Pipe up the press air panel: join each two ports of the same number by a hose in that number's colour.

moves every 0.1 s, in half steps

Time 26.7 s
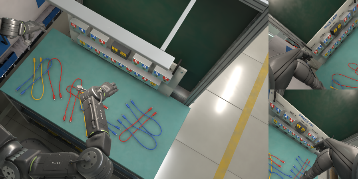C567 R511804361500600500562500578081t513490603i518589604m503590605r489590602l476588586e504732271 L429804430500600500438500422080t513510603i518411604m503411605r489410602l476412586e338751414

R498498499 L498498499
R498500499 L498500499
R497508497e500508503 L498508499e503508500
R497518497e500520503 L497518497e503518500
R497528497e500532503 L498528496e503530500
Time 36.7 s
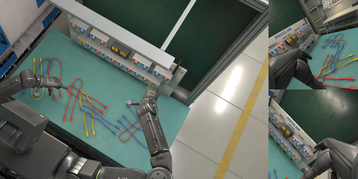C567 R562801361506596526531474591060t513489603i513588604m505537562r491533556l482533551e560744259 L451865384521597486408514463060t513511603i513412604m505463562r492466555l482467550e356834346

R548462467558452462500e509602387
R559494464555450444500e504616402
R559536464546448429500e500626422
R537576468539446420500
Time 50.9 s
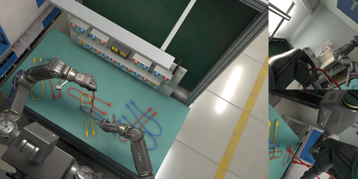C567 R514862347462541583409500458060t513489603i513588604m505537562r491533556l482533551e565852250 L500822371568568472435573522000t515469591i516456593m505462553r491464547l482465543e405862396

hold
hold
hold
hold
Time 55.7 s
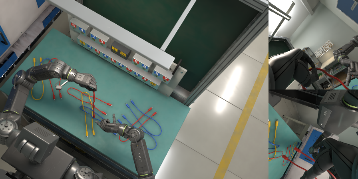C567 R514862347462541583409500458060t513489603i513588604m505537562r491533556l482533551e565852250 L500822371568568472435573521000t515469591i516456593m505462553r491464547l482465543e405862396

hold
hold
R488514514501494498500t500502501i500498501
R480530530503488497500t500507501i500493500
R470550551505482494500t500510499i500488494
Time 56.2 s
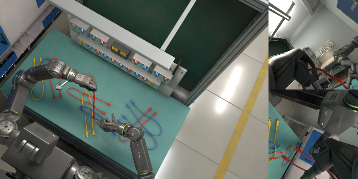C567 R513864349460541582410501455057t513491604i513585605m505537562r491533556l482533551e565854254 L500822371568568472435573521000t515469591i516456593m505462553r491464547l482465543e405862396

R466562563505480491500t500512494i500488489
R462570567506478490500i500489487
R462570567505478491500i500490492
R465560557505480491500i501490496
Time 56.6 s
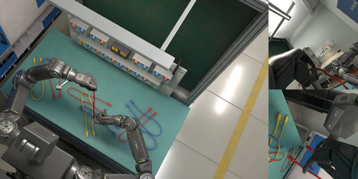C567 R507875360451540577417507444032t514509605i513568592m505537562r491533556l482533551e564864270 L500822371568568472435573521000t515469591i516456593m505462553r491464547l482465543e405862396

R471548546504484493500t499496490i501490499
R482528527t499500488i501495500
R491512511t500508491i501496500
Rt500511494i500498500
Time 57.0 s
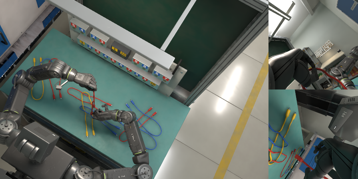C567 R504882367447540574422510439028t513508594i514559592m505537562r491533556l482533551e562868279 L500822371568568472435573521000t515469591i516456593m505462553r491464547l482465543e405862396

R497498497500500500500t501510497
R498498499t501505499
Rt500502500
Rt500502500
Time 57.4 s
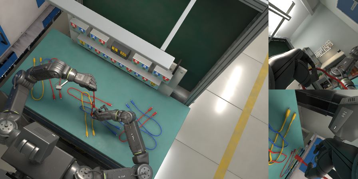C567 R504882367447540574422510438018t514517591i514558592m505537562r491533556l482533551e562868279 L500822371568568472435573521000t515469591i516456593m505462553r491464547l482465543e404862396

Rt500503500
Rt500503499i500496499m500500499r500501499l500500499
Rt500501500i500499500m500499500
Rt500501500i500501500
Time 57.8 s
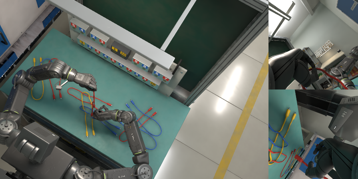C567 R504882367447540574422510438014t514520590i514556591m505537562r491534555l482533550e562868279 L500822371568568472435573521000t515469591i516456593m505462553r491464547l482465543e405862396

Rm500500501
Ri500501500
hold
hold
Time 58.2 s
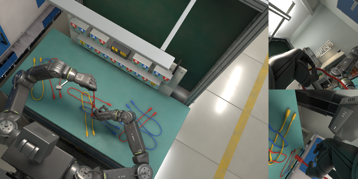C567 R504882367447540574422510439014t514521590i514558591m505536563r491534555l482533550e562868279 L500822371568568472435573521000t515469591i516456593m505462553r491464547l482465543e405862396

R492506509500500497500
R483516523500500494500
R474522533
R471520538500500494500
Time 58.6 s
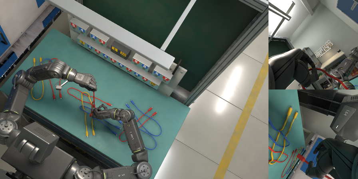C567 R502884370447542574422511438014t514521590i514558591m505537563r491534555l482533550e561869283 L500822371568568472435573521000t515469591i516456593m505462553r491464547l482465543e404862396

R470512535
R474506531
R480500520
R489500509
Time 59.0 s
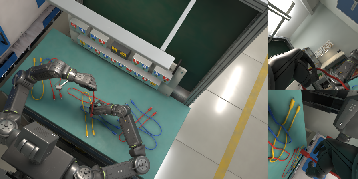C567 R497886376448543574422512438014t514521590i514558591m505537563r491534555l482533550e559871289 L500822371568568472435573521000t515469591i516456593m505462553r491464547l482465543e404862396

hold
hold
hold
hold
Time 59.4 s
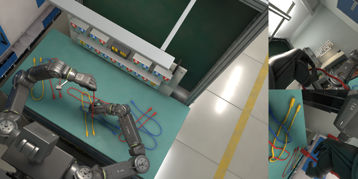C567 R497886376448543574422512438014t514521590i514558591m505537563r491534555l482533550e559871290 L500822371568568472435573521000t515469591i516456593m505462553r491464547l482465543e404862396

hold
R497498497
hold
hold
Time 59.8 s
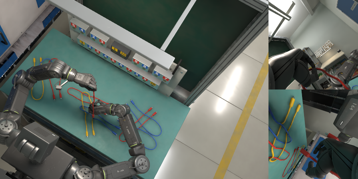C567 R497886376448543574422512438014t514521590i514558591m505537563r491534555l482533550e559871290 L500822371568568472435573521000t515469591i516456593m505462553r491464547l482465543e404862396

hold
hold
Rt500503500i500497500
Rt501505500i501495500
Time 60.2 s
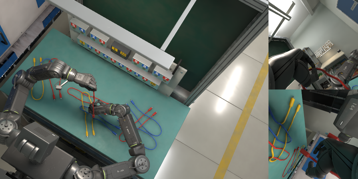C567 R497886376448543574422512438013t514521591i514557591m505537563r491534555l482533550e559871290 L500822371568568472435573521000t515469591i516456593m505462553r491464547l482465543e404862396

hold
Ri501495500
Ri500495500
Rt500501500i500495500
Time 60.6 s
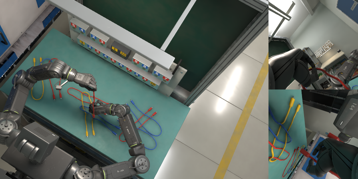C567 R497886376448543574422512438006t515526591i515551592m505537563r491534555l482533550e559871290 L500822371568568472435573521000t515469591i516456593m505462553r491464547l482465543e404862396

Rt500502500i500495500
Rt500503500i501495500
Rt500503500i501495500
Rt500504500i501495500
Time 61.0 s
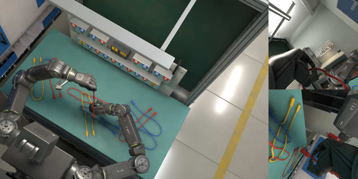C567 R497886376448543574422512438000t515528591i516546592m505537563r491534555l482533550e559871290 L500822371568568472435573521000t515469591i516456593m505462553r491464547l482465543e404862396

Rt500504500i501495499
Rt500505499i501495498
Rt500506499i500495498
Rt500505497i500494496m500500499
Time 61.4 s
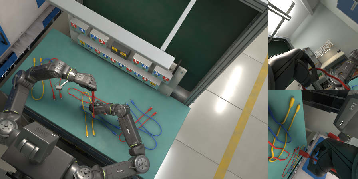C567 R497886376448543574422512438000t515530592i516544593m505537563r491534555l482533550e559871290 L500822371568568472435573521000t515469591i516456593m505462553r491464547l482465543e404862396

Rt501514492i502487490m500500497r500500498l501500499
Rt503521485i505480483l501500498
Rt504523483i506479481m500500497r500500498
Rm500500497r500500498l501500498
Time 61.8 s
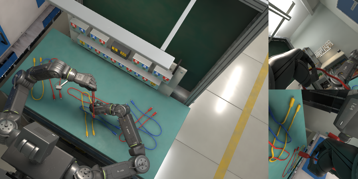C567 R497886376448543574422512438000t515530591i516544592m505537560r491534553l482533548e559871290 L500822371568568472435573521000t515469591i516456593m505462553r491464547l482465543e404862396

Rr500500498l500500498
Rm500500497r500500498
Rr500500498l500500498
Rm500500497r500500498
R500500500501500498500r500500498l500501498 L498500499
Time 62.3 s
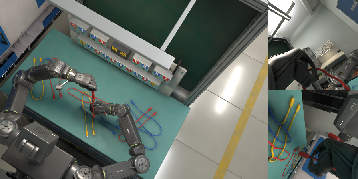C567 R497886376448543574422512438000t515531591i516544592m505537556r492534550l482533545e559871290 L500822371568568472435573521000t515469591i516456593m505462553r491464547l482465543e404862396

R511502509507496488500m500500498r500501498 L503508503
R522504521519492474500m500501498r500501498 L511520509
R540506536532486456500l500501499 L518534515
R552510549541484443500r500501499l500501499 L525546523
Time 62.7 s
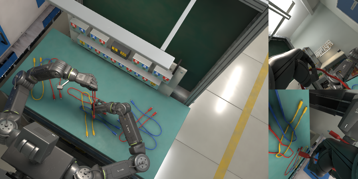C567 R500887379450542576427527437000t515531591i516544592m505538553r492535548l482534544e559869292 L502825373568568472435573521000t515469591i516456593m505462553r491464547l482465543e405864395

R562510557545482434500r500501499e501462533 L528552526
R563512558548482431500 L529556527
R566512558551482430500r500501499 L529556527
R565514560551482430500 L531558529
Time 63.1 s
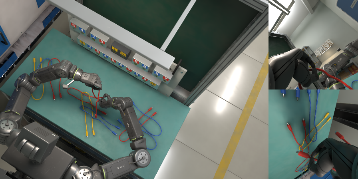C567 R511889390457538582453568444000t515531591i516544592m505538553r492536547l482535543e559863297 L507835378568568472435573521000t515469591i516456593m505462553r491464547l482465543e407870393

R568514562551482430500 L531558529
R568514568549482429500 L531558529
R572516576548482431500 L531558529
R571514583546484436500 L531556529
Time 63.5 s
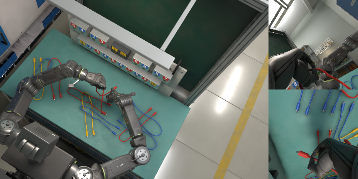C567 R523891401462530587492593465000t515531591i516544592m505538553r492536547l482535543e558861300 L512845383568568472435573521000t515469591i516456593m505462553r491464547l482465543e409875391

R567514588537486450500t503522484 L529554527
R560512587527490462500 L526552525
R548512580519494474500 L520542520
R538510566514498480500 L516532516
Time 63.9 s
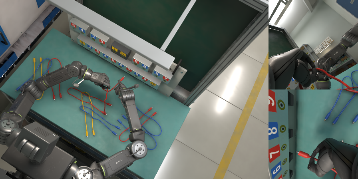C567 R534894417461524589519597483000t515531591i516544592m505538553r492536547l482535543e554862307 L517854388568568472435573521000t515469591i516456593m505462553r491464547l482465543e413879388

R525504542
R512500520505500494500 L503506503
hold
hold
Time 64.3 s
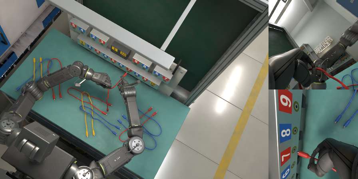C567 R538894422462522590524596486000t515531591i516544592m505538553r492536547l482535543e552862311 L519856389568568472435573521000t515469591i516456593m505462553r491464547l482465543e414879387

hold
hold
hold
hold
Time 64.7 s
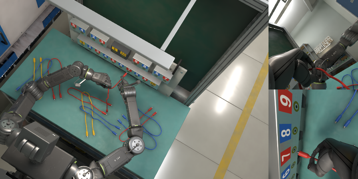C567 R538894422462522590524596486000t515531591i516544592m505538553r492536547l482535543e552862311 L519856389568568472435573521000t515469591i516456593m505462553r491464547l482465543e414879387

L500496497
hold
hold
hold
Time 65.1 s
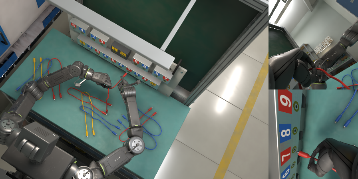C567 R538894422462522590524596487000t515531591i516544592m505538553r492536547l482535543e552862311 L519856389568568472435573521000t515469591i516456593m505462553r491464547l482465543e414879388

hold
hold
hold
hold
